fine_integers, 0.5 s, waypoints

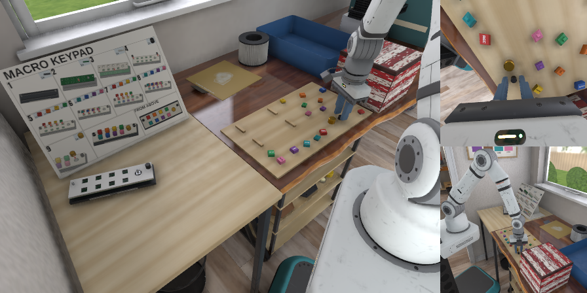R 227 -419 31, 0 -1 -100, 71 -70 1, 24. Base. Camera 202 366 577, 37 -61 -70, -87 -49 -4
22719,-41856,3103,28885,12036,2,2369,0,0,0

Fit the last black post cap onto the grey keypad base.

22729,-41878,2478,28875,12030,2,0,14,-1,0
